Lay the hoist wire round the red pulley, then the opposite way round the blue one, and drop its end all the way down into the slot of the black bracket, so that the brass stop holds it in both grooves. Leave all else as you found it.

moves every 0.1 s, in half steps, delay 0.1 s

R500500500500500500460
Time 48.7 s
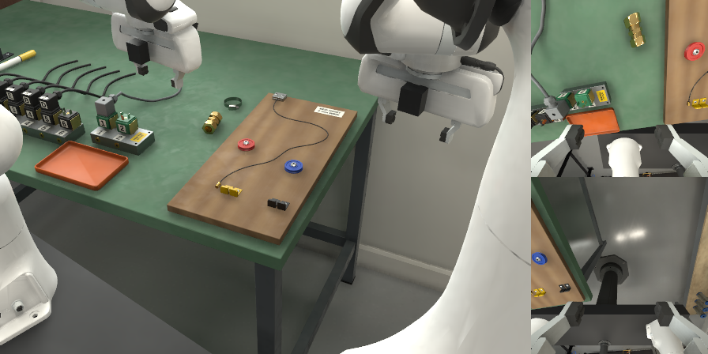C537 R558611428500600500581500441080e543510320 L448618486500600500581500441080e394506399

R489502502500498500460 L493496507
R472504505500496500460 L479490515
R447506511500492500500 L461480526
R425510515500488500460 L449470537
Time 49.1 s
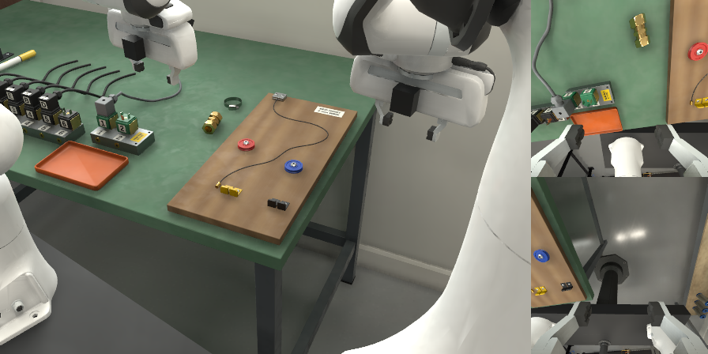C537 R554612429500600500582500443053e543511321 L445616488500600500581500441080e393506399

R411514517500486500474 L438466544
R406518518500486500500 L436466545
R404520520500486500500 L446472537
R403522519500486500500 L462478529
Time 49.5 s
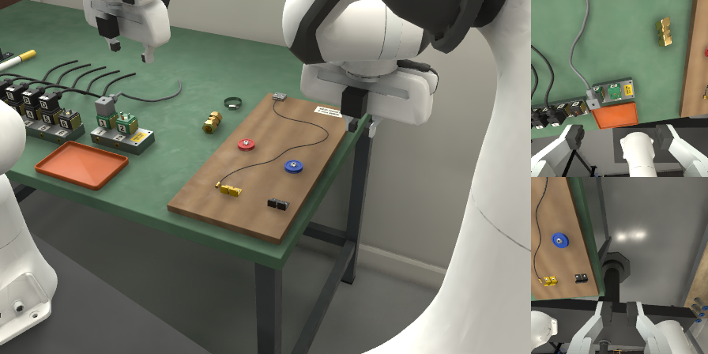C537 R535615433500600500588500452016e540512325 L432609497500600500581500441080e391506398

R404524517500486500500 L478488516
R406528518502486501500 L490496507
R407530519502484501500
R407532519500484500500
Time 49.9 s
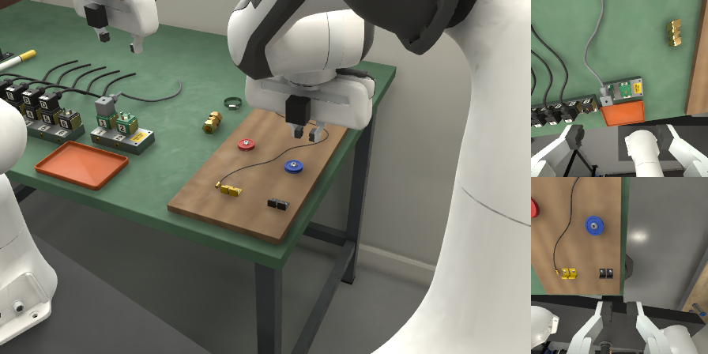C537 R513620437500600500592500462016e537515332 L427607500500600500581500441080e390506398

R408536518500484500500
R414542517502484501500
R422546515502484501500
R429550513502484501500
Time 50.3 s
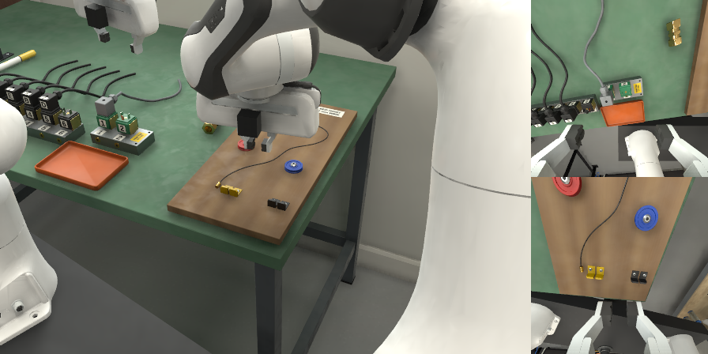C537 R494629441500600500596499473016e532522342 L428607500500600500581500441080e390506398

R439552510502486501500
R446552510502486501500
R456546510502488501500
R465538507500492500500
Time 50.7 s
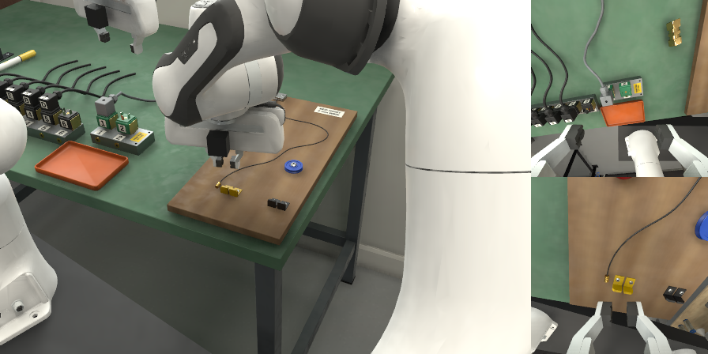C537 R481640444500600500599500484016e527530350 L428607500500600500581500441080e390506398

R479522505502496501500
R492508501502498501500
R502500501
hold
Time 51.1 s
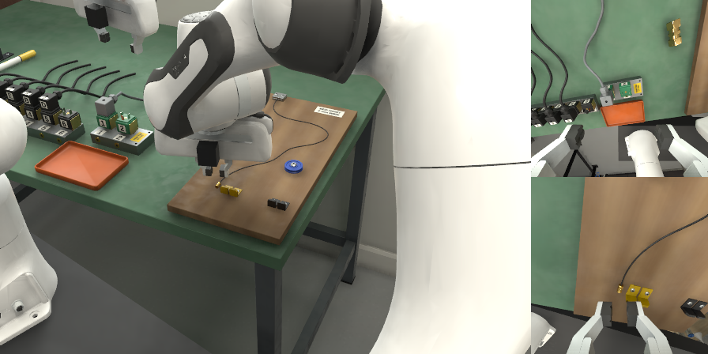C537 R477644444500600500599500487016e525534354 L428607500500600500581500441080e390506398

hold
hold
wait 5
R500506500500508500500
R500512500500518500500
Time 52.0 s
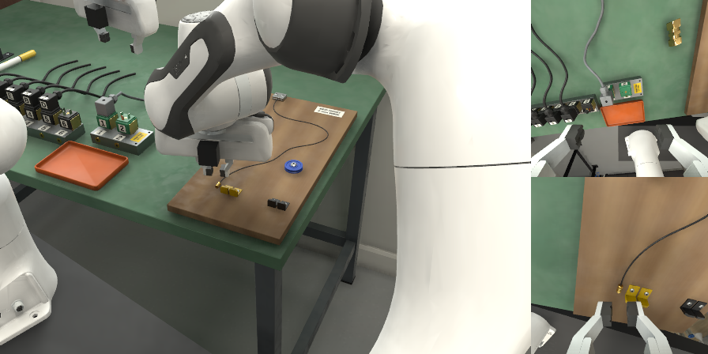C537 R477644444500600500599500486016e525534354 L427607500500600500581500441080e390506398

R500518500500524500500
R499520502500524500500
R497522500500516500500
R500522500
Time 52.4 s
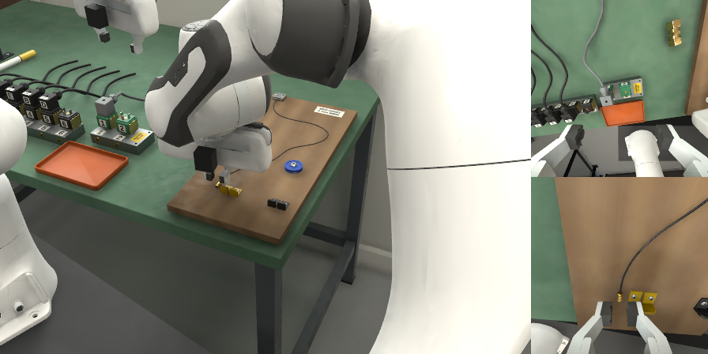C537 R477648445500600500595500470016e524535355 L428607500500600500581500441080e390506398

R502514501
R500506500
R493502503500500500500
R488502503
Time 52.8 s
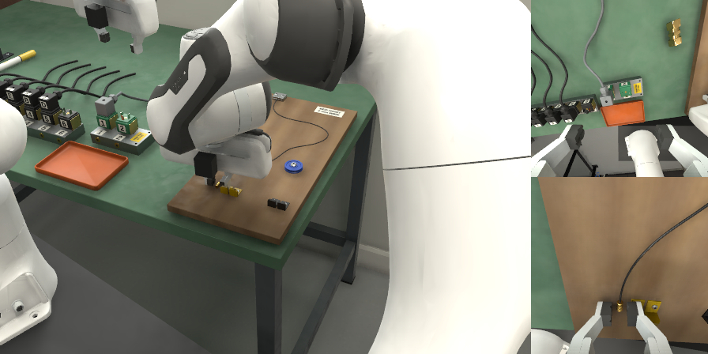C537 R477651445500600500595500469016e523537356 L427607500500600500581500441080e390506398

R485502504
R486500502
R490502503
R497504500
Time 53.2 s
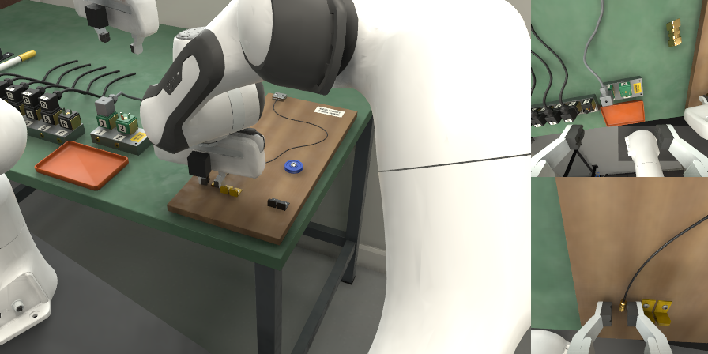C537 R474651446500600500595500469016e522538357 L428607500500600500581500441080e390506398

hold
R500504500
hold
hold
R500502500
R500500500500500500484
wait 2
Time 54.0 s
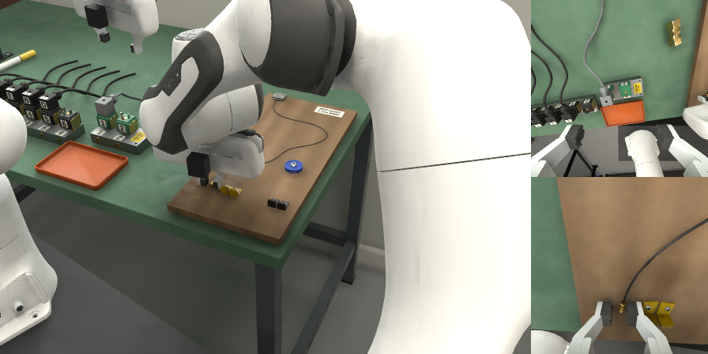C537 R474651446500600500595500469016e522538357 L428607500500600500581500441080e390506398

hold
hold
hold
R500500500
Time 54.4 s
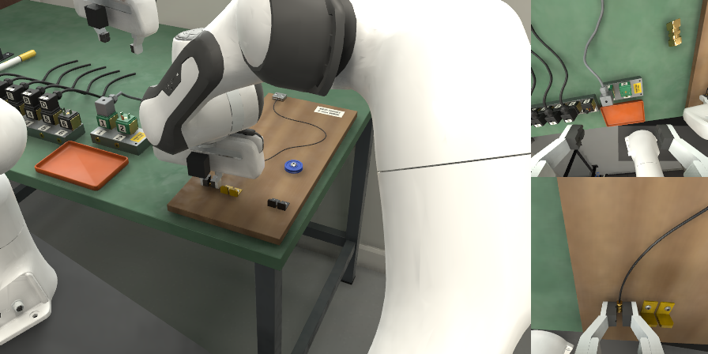C537 R474651446500600500595500469006e522538357 L428607500500600500581500441080e390506398

Re515504506
Re531506512
Re538510515
Re540512516
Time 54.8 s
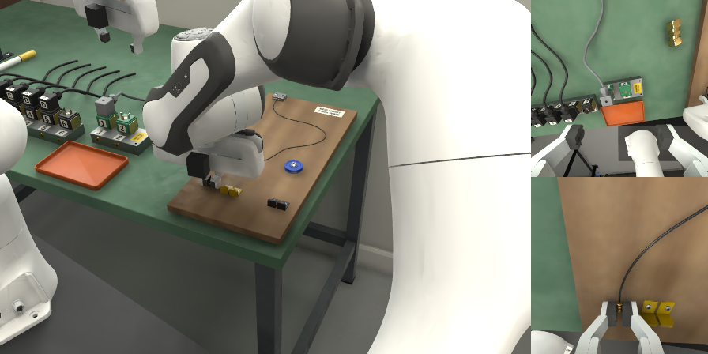C537 R474651446501600500595499469006e525539358 L428607500500600500581500441080e390506398

Re540514516
R502490501e533508509
R500470503e520494497
R497446493
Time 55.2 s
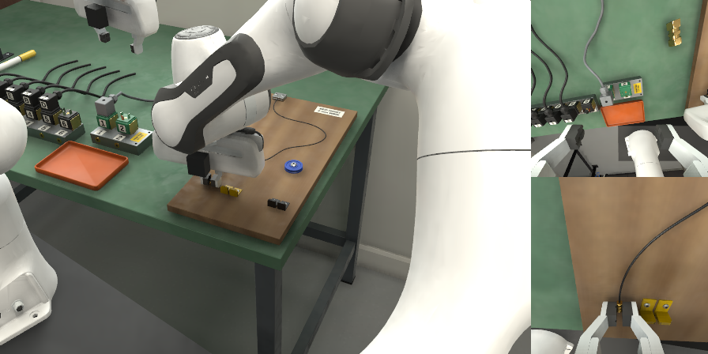C537 R474650446500600500595500469006e533541361 L428607500500600500581500441080e390506398

R499426477499502502500
R502412462
R502408452498502499500
R500408446498502499500
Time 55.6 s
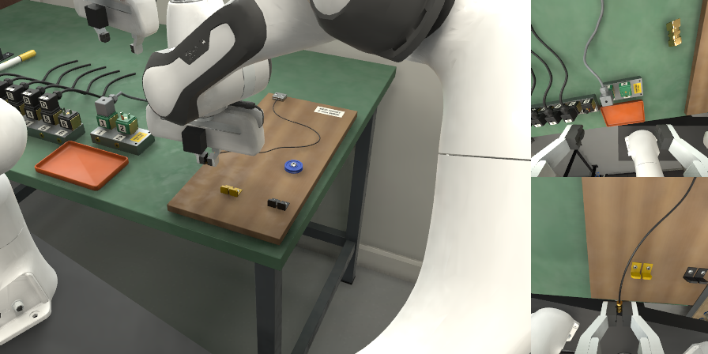C537 R474633440499600501595501468006e535531353 L428607500500600500581500441080e390506398

R498410442498502499500
R490416439497504500500
R475424435497506500500
R452438443498508499500
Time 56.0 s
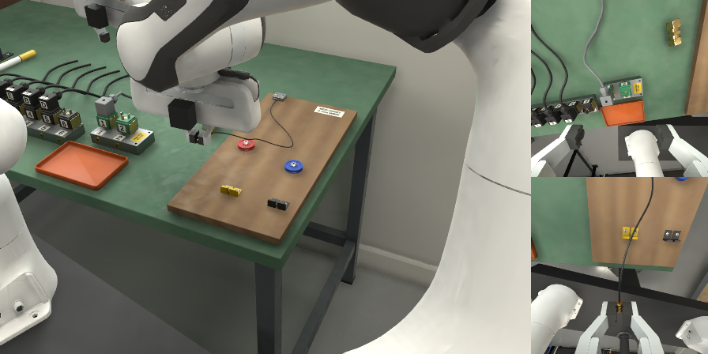C537 R472614427499600501594501465006e534518337 L428607500500600500581500441080e390506398

R425456463498510499500
R407488485497512500500
R404522503497514500500
R412552513500514500500
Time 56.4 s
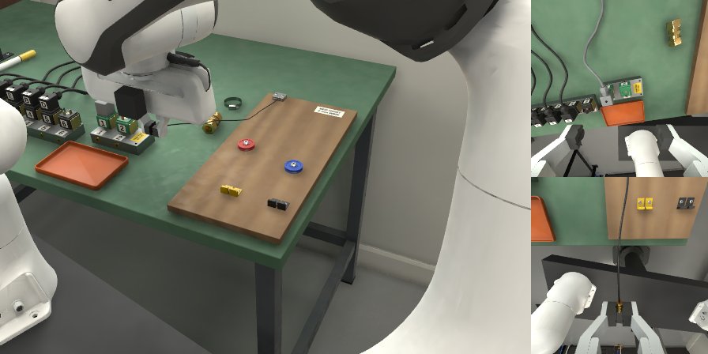C537 R456607421500600500590500457006e530516333 L428607500500600500581500441080e390506398

R421570514502512501500 L499500502
R430580511502508501500
R443588508502504501500
R458596500502502501500 L500500500
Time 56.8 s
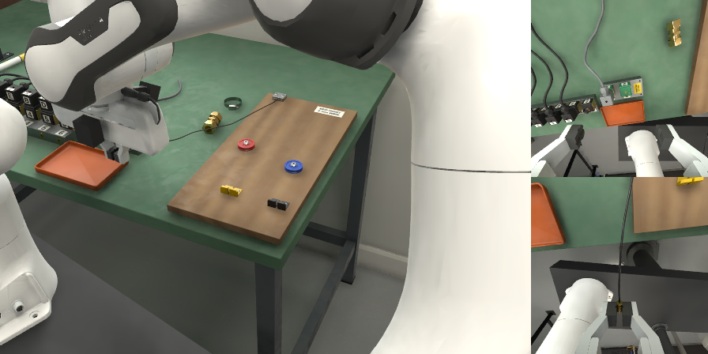C537 R440623424501600499586499450006e523528347 L427607500500600500581500441080e390506398

R480602490
R509598477502498501500
R540584462502494501500
R566558456502490501500
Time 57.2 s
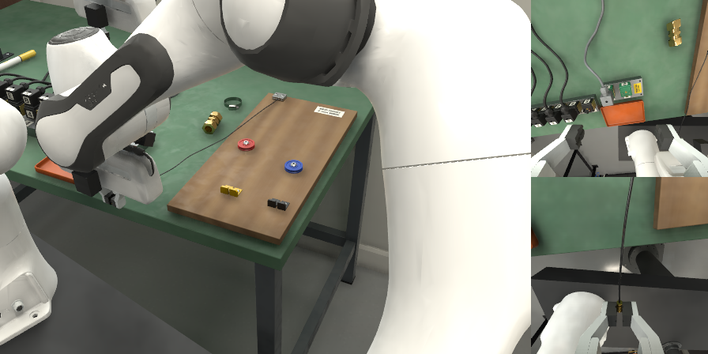C537 R438644420501600500587499450006e518536354 L427607500500600500581500441080e390506398

R583534454499486502500
R592514455499482502500
R594506459498480499500
R582502468498482499500
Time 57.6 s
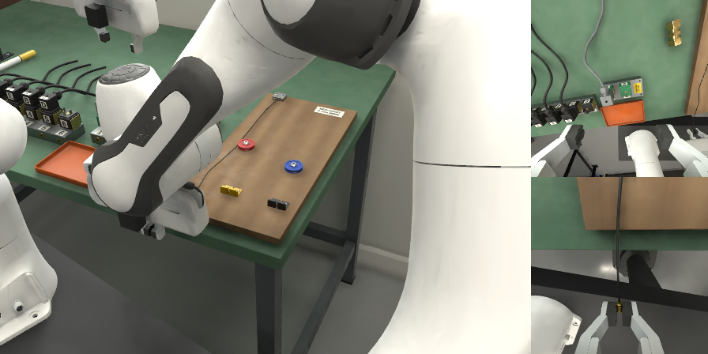C537 R456650411499600501592501461006e525530350 L428607500500600500581500441080e390506398

R562502478498484499500
R538500488498490499500
hold
R503500500
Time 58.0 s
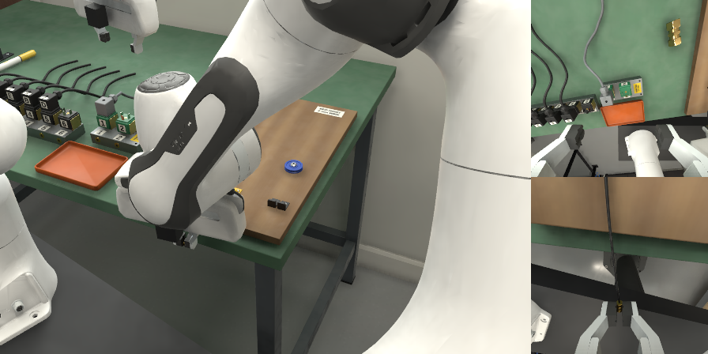C537 R467650406500600501595501470006e531524345 L428607500500600500581500441080e390506398

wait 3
L500500500
hold
R503490500
R511474498500498500500
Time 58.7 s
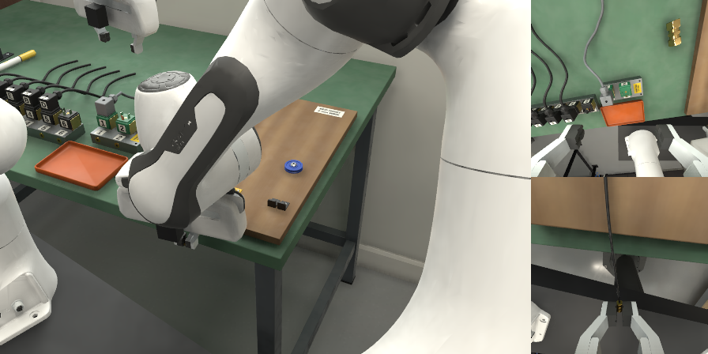C537 R467650406500600500595500470006e531524345 L428607500500600500581500441080e390506398

R527454500500492500500
R546440498498488499500
R566438501498484499500
R585450502497478500500
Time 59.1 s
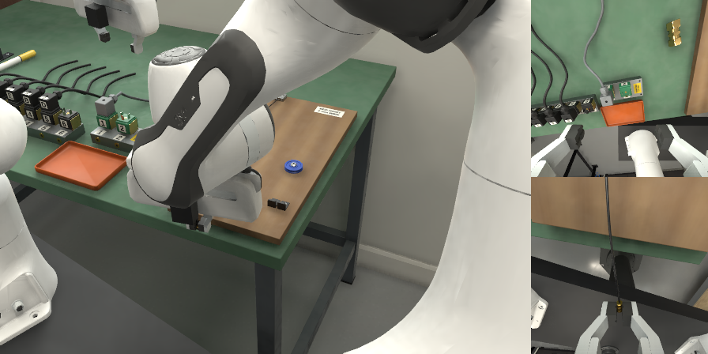C537 R475640406500600501597500476006e534518337 L428607500500600500581500441080e390506398

R597470506497474500500
R602488509498474499500
R603496515498474499500
R604500523500474500500
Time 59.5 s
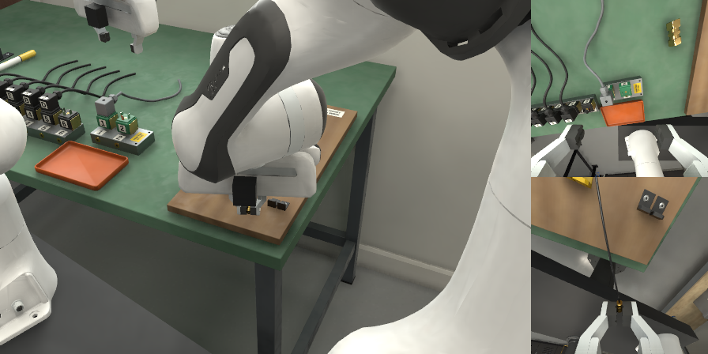C537 R496634407500600500600500497006e537512325 L428607500500600500581500441080e390506398

R601500531501474498500
R596500537501474498500
R592500547500472500500
R589500554500472500500
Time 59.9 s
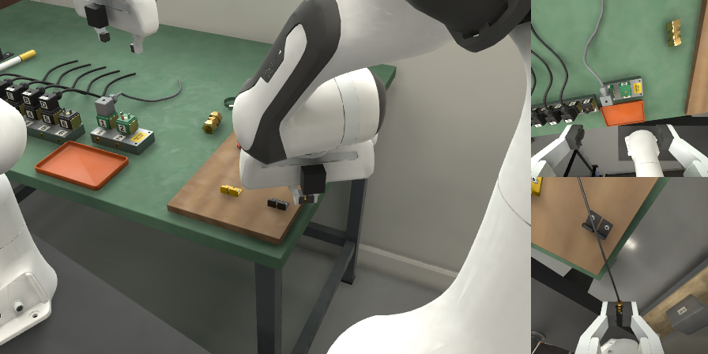C537 R517634415500600500598501518006e542512324 L428607500500600500581500441080e390506398

R584500561501472498500e551520535
R579498569501474498500
R571500576500472500500
R565500581500472500500
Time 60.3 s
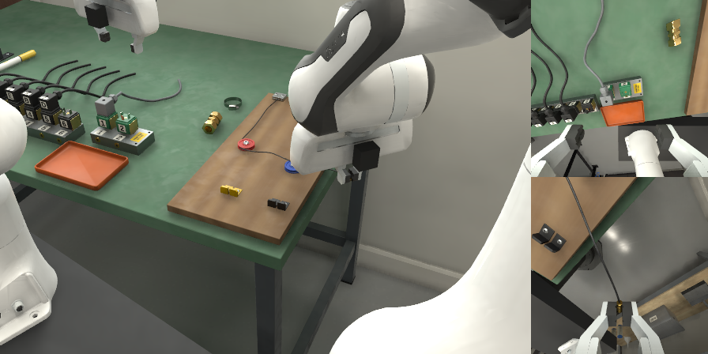C537 R536634429500600499592500539006e553516332 L428607500500600500581500441080e390506398

R557502585501472498500
R552504589503472500500
R543520588503474500500
R538542581501476498500
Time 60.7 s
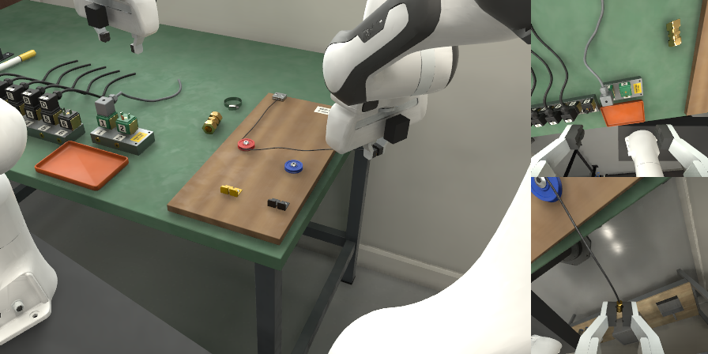C537 R548635448500600499581501559006e562526343 L428607500500600500581500441080e390506398

R524562549501484498500
R507572500503500500500
R487558456503516500500
R469530423503526500500
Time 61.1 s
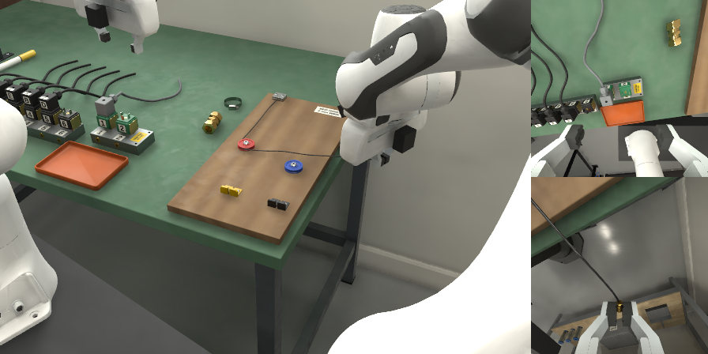C537 R553648454500600499577501564006e567538352 L428607500500600500581500441080e390506398

R457506410501536498500
R445500409500544500500
R431502421499548502500
R421500431497552500500
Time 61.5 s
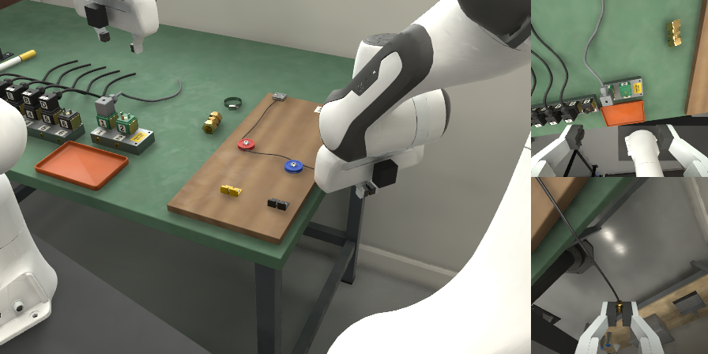C537 R542650435500600501592499538006e562528346 L428607500500600500581500441080e390506398

R411496446497554500500e458474482
R404492458497554500500
R405486474499550502500
R413478491499546502500
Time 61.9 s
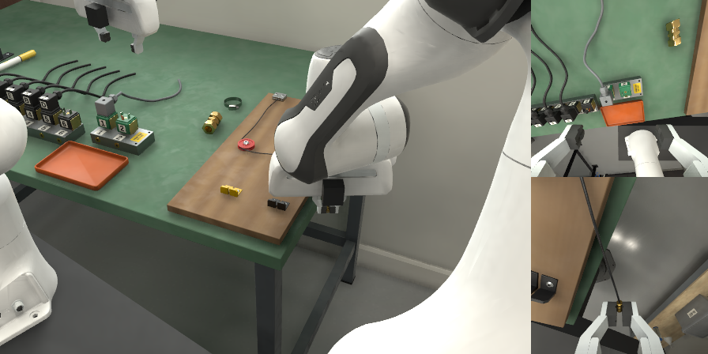C537 R523649424500600500600500497006e552522341 L428607500500600500581500441080e390506398

R424478502500540500500
R437484509500534500500
R447492511500528500500
R460496511499522502500
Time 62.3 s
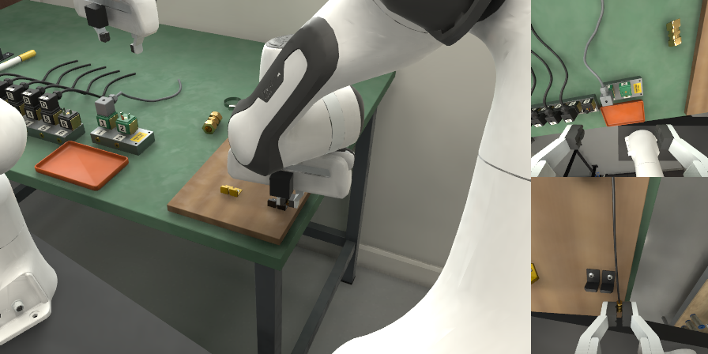C537 R507645425500600500595500468006e544521341 L428607500500600500581500441080e390506398

R473498507499514502500
hold
R499500502
hold
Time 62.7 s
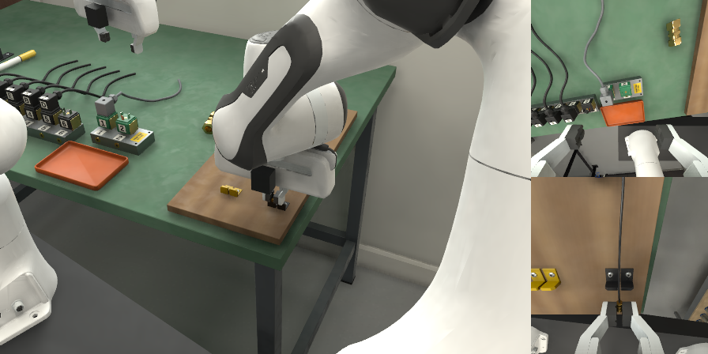C537 R503645427500600499591500460006e542522343 L428607500500600500581500441080e390506398

hold
hold
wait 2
R500500500501502498500
hold
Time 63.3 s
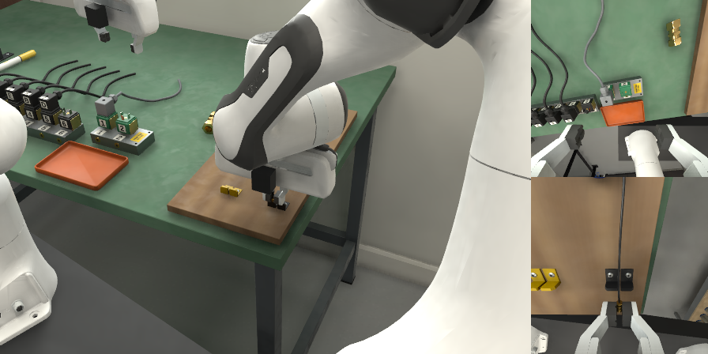C537 R503645427500600500591500460006e542522343 L428607500500600500581500441080e390506398

R498500499500500500500
R498504499
R500512497
R500518497
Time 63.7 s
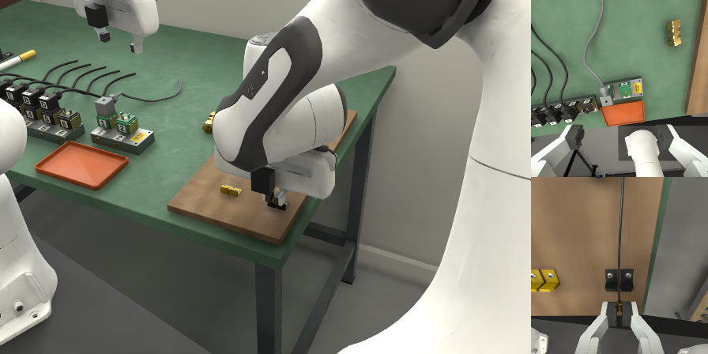C537 R503646427500600500591500459006e542522343 L428607500500600500581500441080e390506398

R500520497
R500520500
R500516500
R500512500
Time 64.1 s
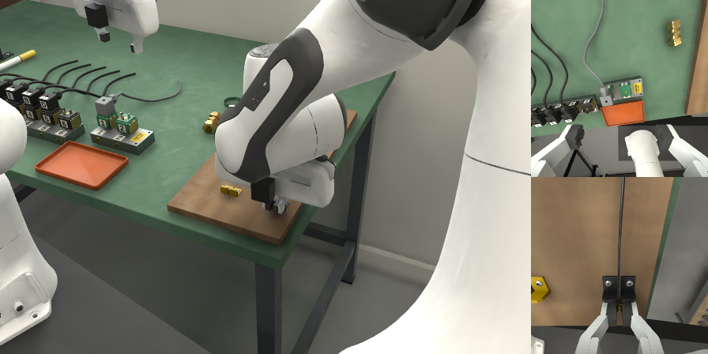C537 R503650426500600500591500459006e542524345 L428607500500600500581500441080e390506398

R500508500
hold
hold
hold
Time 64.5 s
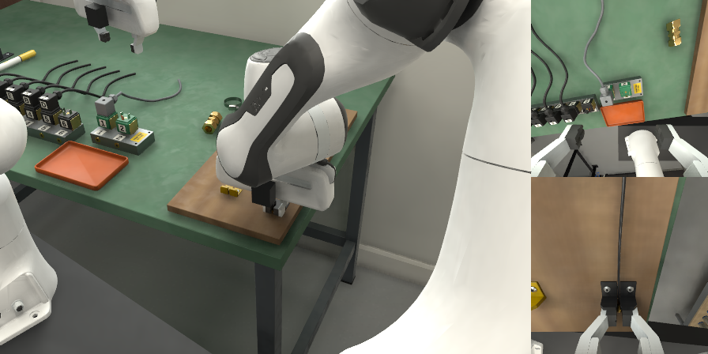C537 R503651426500600500591500459006e542525346 L428607500500600500581500441080e390506398

hold
R500500500500500500518
hold
hold
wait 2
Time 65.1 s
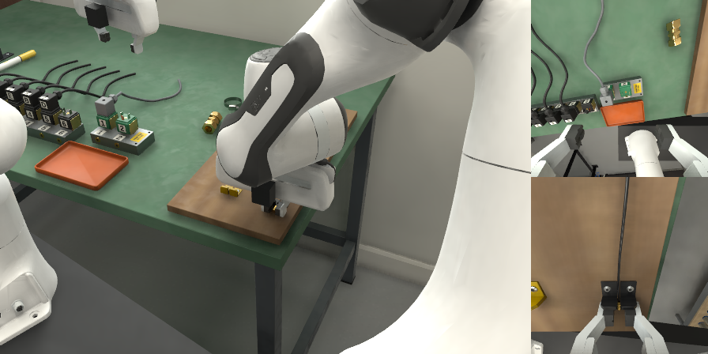C537 R503651426500600500591500459022e542525346 L428607500500600500581500441080e390506398

hold
R500494497
R498480496
R496460495
R495440489
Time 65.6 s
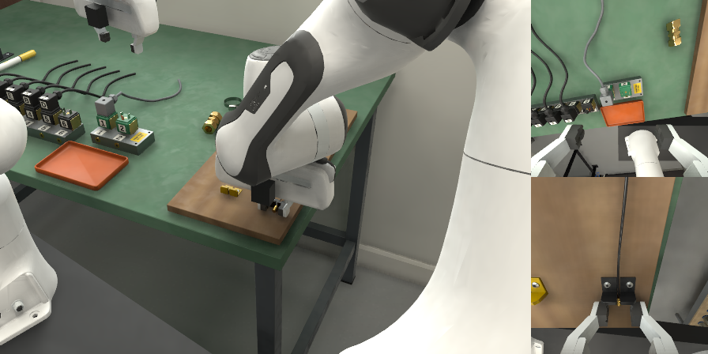C537 R502649426500600500591500459024e542524345 L428607500500600500581500441080e390506398

R493428485
R491426481
R493434483
R493450485
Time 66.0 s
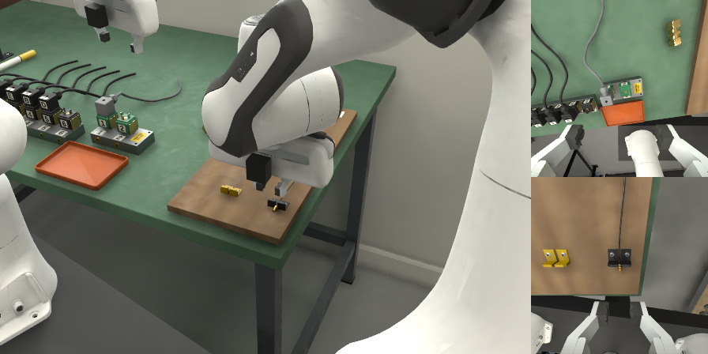C537 R501635423500600500591500459024e540516334 L428607500500600500581500441080e390506398

R495470489
R498488496
hold
hold
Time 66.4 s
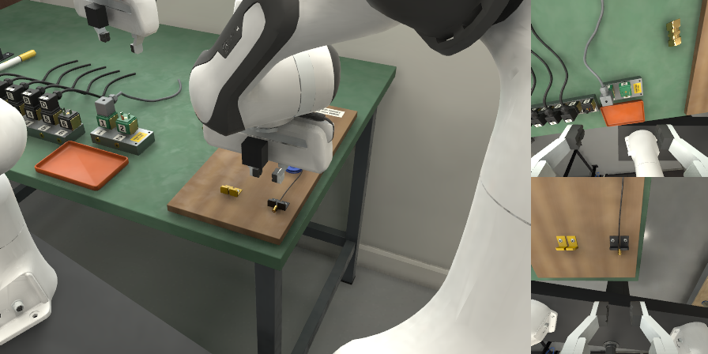C537 R500628420500600500591500459024e538513328 L428607500500600500581500441080e390506398

hold
hold
hold
hold
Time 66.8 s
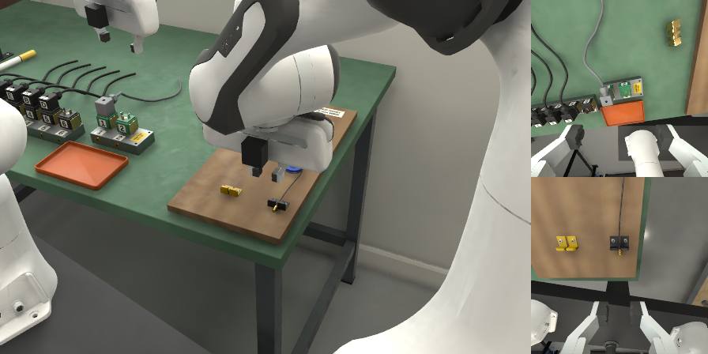C537 R500628421500600500591500459024e538513328 L428607500500600500581500441080e390506398

hold
hold
hold
hold
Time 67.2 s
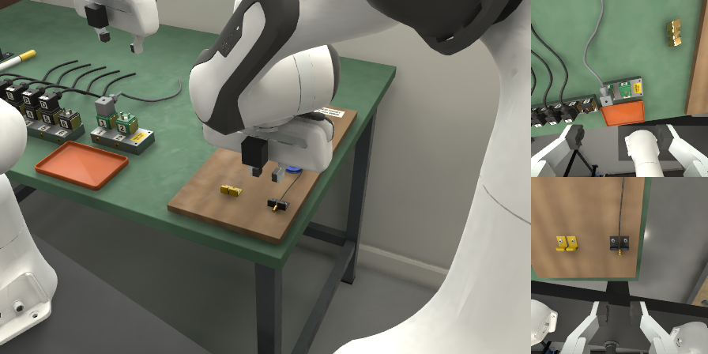C537 R500628421500600500591500459024e538513328 L428607500500600500581500441080e390506398

done
